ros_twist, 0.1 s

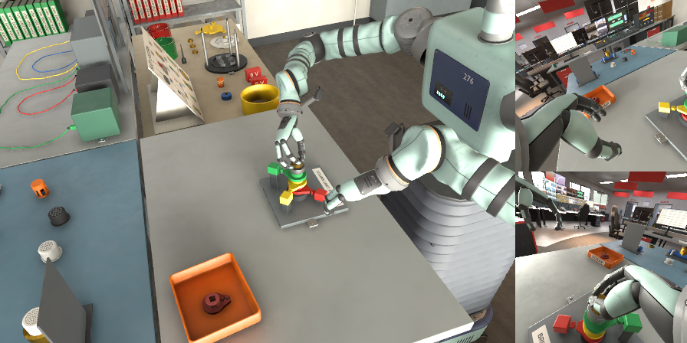R 473 -38 128, -27 51 -82, 88 47 0, 6, tips 20 34 101, 19 46 103, 1 59 105. L 462 188 190, 3 -39 -92, -100 -9 0, 48, tips 13 -8 105, 20 -70 106, 5 -70 106. Base. Camera 737 681 754, -16 -74 -65, -96 27 -7

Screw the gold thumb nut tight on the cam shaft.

right_twist: {linear: {x: 0.001, y: -0.002, z: -0.003}, angular: {x: 0.01, y: -0.03, z: -0.18}}
right_gripper: {position: 0.000}
right_thumb: {thumb_x: 0.020, thumb_y: 0.000, thumb_z: 0.012}
right_index: {index_x: -0.003, index_y: -0.016, index_z: 0.001}
right_middle: {middle_x: -0.001, middle_y: -0.029, middle_z: -0.004}
left_twist: {linear: {x: 0.000, y: 0.000, z: 0.000}, angular: {x: 0.00, y: 0.00, z: 0.00}}
left_gripper: {position: 0.049}
left_thumb: {thumb_x: 0.000, thumb_y: 0.000, thumb_z: 0.000}
left_index: {index_x: 0.000, index_y: 0.000, index_z: 0.000}
left_middle: {middle_x: 0.000, middle_y: 0.000, middle_z: 0.000}
cmd_vel: {linear: {x: 0.003, y: 0.002}, angular: {z: 0.00}}
